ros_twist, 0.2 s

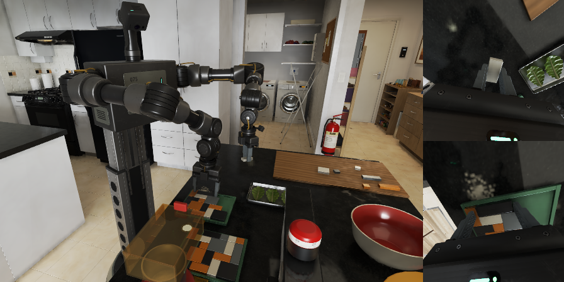R 447 15 942, -7 -2 -100, 93 37 -7, 82. L 484 278 1012, 0 0 -100, 88 -47 0, 25. Base. Camera 1000 -621 1496, -59 72 -36, 77 63 0

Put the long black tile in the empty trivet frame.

right_twist: {linear: {x: 0.011, y: -0.005, z: 0.056}, angular: {x: 0.00, y: 0.00, z: 0.00}}
right_gripper: {position: 0.082}
left_twist: {linear: {x: -0.023, y: -0.113, z: -0.010}, angular: {x: 0.00, y: 0.00, z: 0.39}}
left_gripper: {position: 0.021}
cmd_vel: {linear: {x: 0.000, y: 0.000}, angular: {z: 0.00}}
